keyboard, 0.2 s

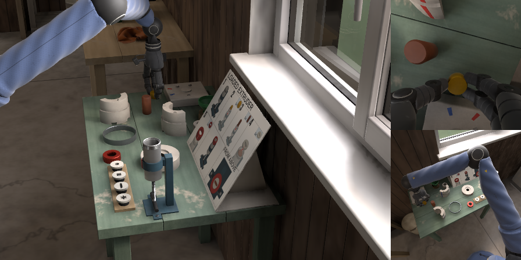R -162 932 2094, 0 100 1, -39 -1 92, 24, tips 0 -24 177, 15 23 178, -15 23 178. Base. Camera 990, 0 47 88, 100 0 0

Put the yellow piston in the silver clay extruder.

> d2 r41 s25 q1 x15
